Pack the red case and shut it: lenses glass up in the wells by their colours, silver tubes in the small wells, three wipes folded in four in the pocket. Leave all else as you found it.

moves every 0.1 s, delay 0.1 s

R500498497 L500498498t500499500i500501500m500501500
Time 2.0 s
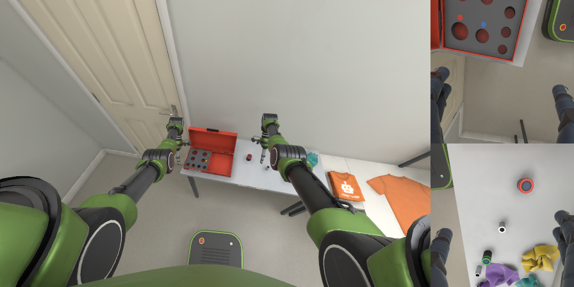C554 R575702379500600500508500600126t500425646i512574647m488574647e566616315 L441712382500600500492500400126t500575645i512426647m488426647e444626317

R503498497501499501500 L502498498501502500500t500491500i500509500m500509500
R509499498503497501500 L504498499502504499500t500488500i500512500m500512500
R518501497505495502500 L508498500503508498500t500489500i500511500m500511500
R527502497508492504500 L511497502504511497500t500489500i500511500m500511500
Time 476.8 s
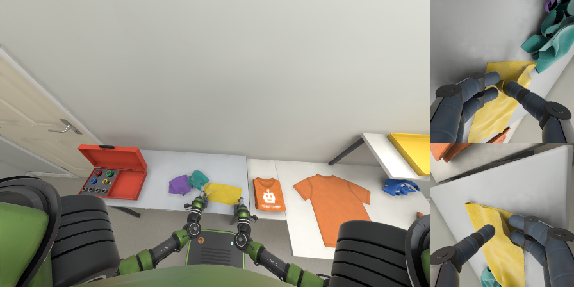C554 R534728304498576565478563426018t500482645i512517647m488517647e587646214 L483728314526576560495439579007t500513645i512488646m488488646e412647226

R499497491 L498497491
R498496489 L497496489
R498494488 L497494488
R498492489 L498492489
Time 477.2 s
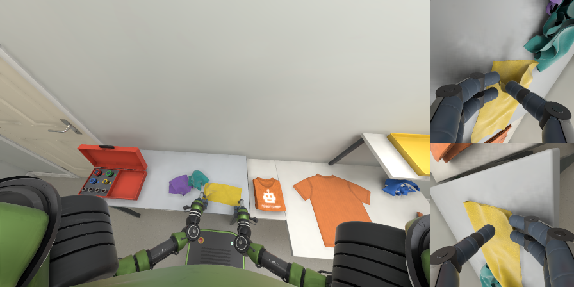C554 R533726301498576565478563426018t500482645i512517647m488517647e591645218 L482726311526576560494439579007t500513645i512488646m488488646e408645228

R499490490 L498489490
R499488492 L498487492t500505500i500495500m500495500
R499487493 L499486494
R499485495 L499486495
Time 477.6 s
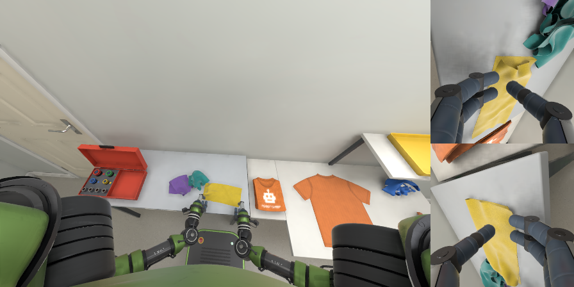C554 R533722298498576565478563426018t500482645i512517647m488517647e596643221 L481722308526576560495440579014t500516645i512485646m488485646e403644229

R499485495 L500486495
R499485495 L499486495
R499486495 L499485495
R499486496 L499486496
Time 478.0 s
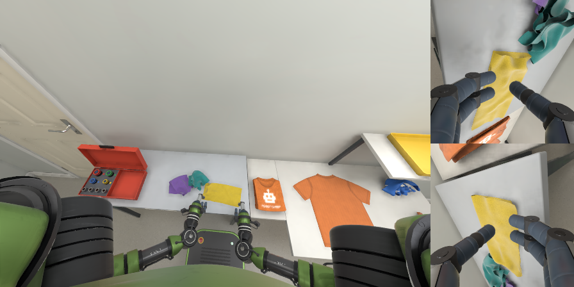C554 R532717296498576565478563426018t500482645i512517647m488517647e600642223 L481717306526576560495440579017t500518645i512483646m488484646e399642230

R499488496 L499487496
R499490497 L499490497
R500493498 L500493497
R500495499 L500496498
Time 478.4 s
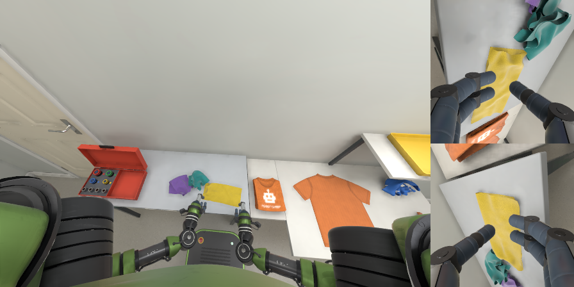C554 R532713295498576565478563426018t500482645i512517647m488517647e602641225 L481713305526576560495440579017t500518645i512483646m488484646e396641231

hold
hold
L500499500
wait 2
L502500501499498499500t500509500i500491500m500491500
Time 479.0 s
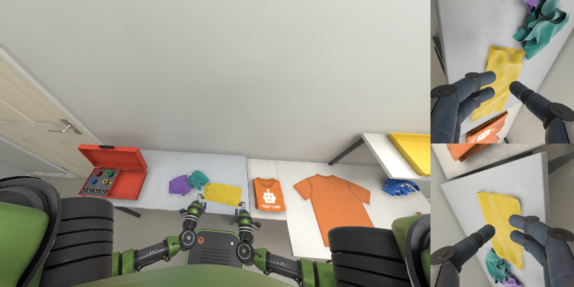C554 R532713295498576565478563426018t500482645i512517647m488517647e602641225 L481713305526576560495439579017t500518645i512483646m488484646e396640231

L504500502497496498500t500517500i500483500m500483500
L506499504495492497500t500519500i500481500m500480500
L508498506493490497500i500486500m500486500
L509498508491488496500
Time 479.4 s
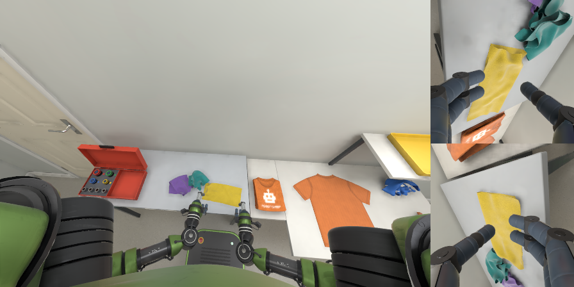C554 R532713295498576565478563426018t500482645i512517647m488517647e602641225 L482712306524578558488443581050t500535645i512467647m488467647e398641232

L511498508490486495500
L511498509490485495500
L511498509490485496500
L511498509490485496500
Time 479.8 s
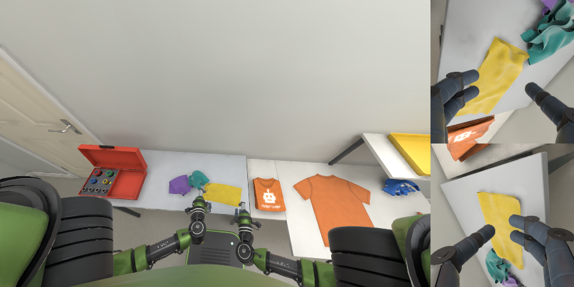C554 R532713295498576565478563426018t500482645i512517647m488517647e602641225 L486712309518584551468456584059t500538645i512463647m488463647e407646232

L511498508490486495500
L511498508490485495500
L510498509490485495500
L511498509489485495500
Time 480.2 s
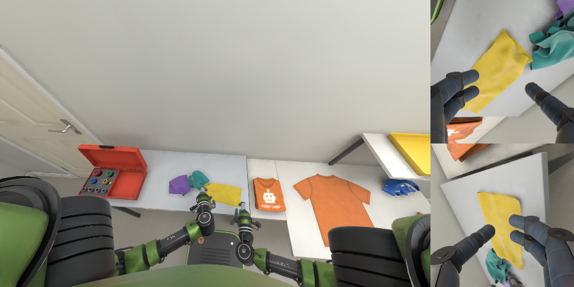C554 R532713295498576565478563426018t500482645i512517647m488517647e602641225 L490712312515588544453467582059t500538645i512462647m488463647e413649233

L510498509489486496500
L510499509490486496500
L510500509490485496500
L511501508490485496500
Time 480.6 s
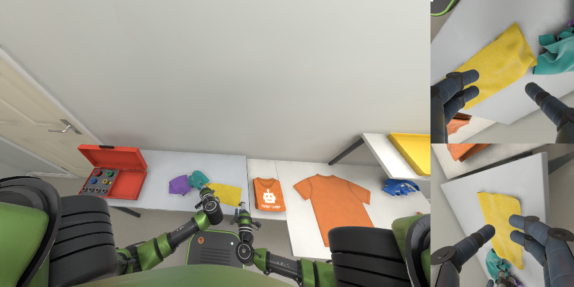C554 R532713295498576565478563426018t500482645i512517647m488517647e602641225 L493711315513593535437480575059t500538645i512462647m488463647e423652236

L511502508490485496500
L512505508490485498500
L513508508491484500500
L515509508491484502500
